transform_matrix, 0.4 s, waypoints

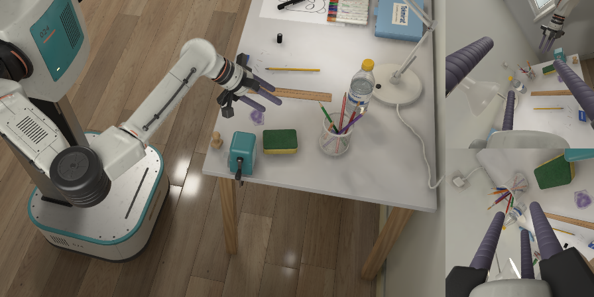R 717 -2 989, 69 22 -69, -55 -47 -69, 52. L 615 380 1189, 45 -89 -7, -84 -39 -37, 116. Camera 870 -833 1973, -19 54 -82, 96 27 -5
right matrix: 0.475 -0.550 0.687 0.717 -0.857 -0.468 0.218 -0.002 0.201 -0.692 -0.693 0.989; gripper: 0.052
left matrix: -0.307 -0.840 0.448 0.615 -0.226 -0.392 -0.892 0.380 0.925 -0.375 -0.070 1.189; gripper: 0.116

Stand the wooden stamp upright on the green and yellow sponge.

right matrix: 0.558 -0.412 0.720 0.580 -0.711 -0.685 0.159 -0.038 0.428 -0.600 -0.675 0.943
left matrix: -0.306 -0.840 0.449 0.615 -0.227 -0.393 -0.891 0.381 0.925 -0.375 -0.071 1.189
